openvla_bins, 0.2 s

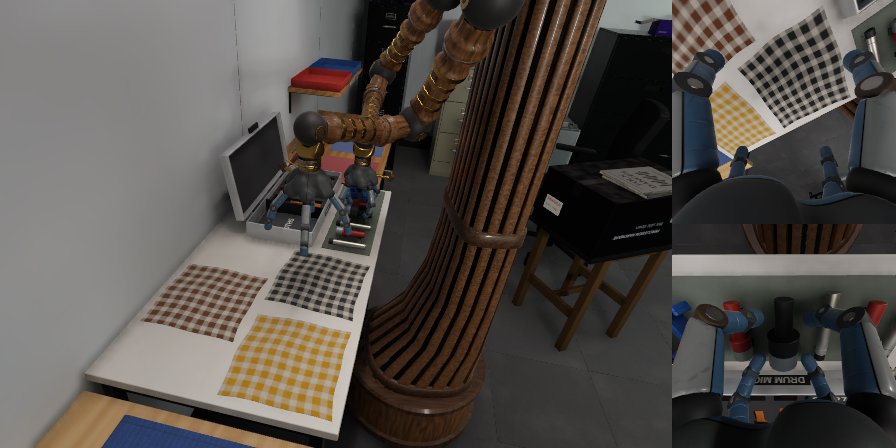R 84 -63 1560, -6 85 53, -84 24 -49, 85, tips 0 -52 179, 49 1 179, 1 53 178, -54 -3 178. L -78 9 1131, -6 85 53, 3 -53 85, 195, tips 0 110 179, 110 0 179, 0 -110 179, -110 0 179. Base. Camera 1640, 6 -85 -53

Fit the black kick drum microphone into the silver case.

128 128 128 128 128 128 137 128 125 128 128 128 128 128 128 128 129 129 128 128 128 128 128 128 128 255 128 128 128 128 128 128 128 128 128 128 128 128 128 128 128
